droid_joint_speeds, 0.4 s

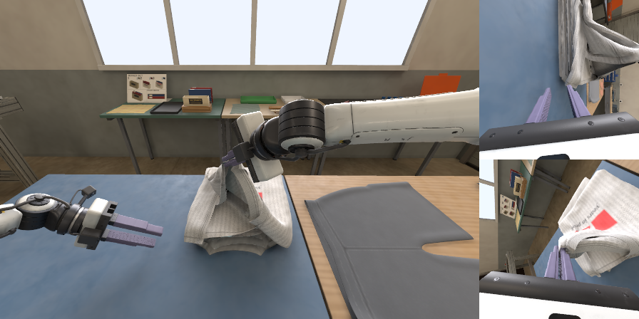R joints 115 28 -107 107 -114 45 -28, 575 28 257, 64 45 -62, -51 -35 -79, 4. L joints 89 68 -114 88 -25 51 -6, 486 237 62, 16 -81 -56, 11 -55 83, 42. Torso joints 322. Base. Head 0 31. Camera 160 0 514, 85 0 -52, 0 -100 0

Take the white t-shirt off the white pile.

[0.00, 0.00, 0.00, 0.00, 0.00, 0.00, 0.00, 0.96, 0.05, 0.19, -0.07, 0.40, -0.13, -0.38, 0.23, 0.68, 0.000, 0.000, 0.000, 0.000, 0.00, 0.00]
